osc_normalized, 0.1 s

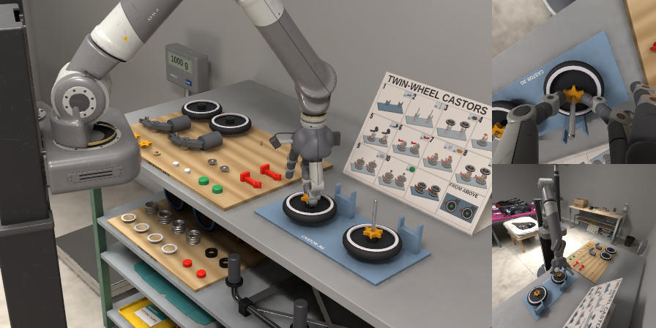R 561 -96 81, -1 -2 -100, 19 98 -2, 26, tips 0 -27 176, 30 106 171, 0 22 178, -30 107 171. Base. Camera -78 -1481 907, 29 85 -44, 95 -32 0

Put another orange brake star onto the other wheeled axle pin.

[0.000, 0.000, 0.000, 0.000, 0.000, 0.000, 0.86, 0.000, -0.008, 0.000, 0.000, 0.000, 0.000, 0.000, 0.011, 0.005, 0.000, 0.000, 0.000, 0.000, 0.000, 0.000]
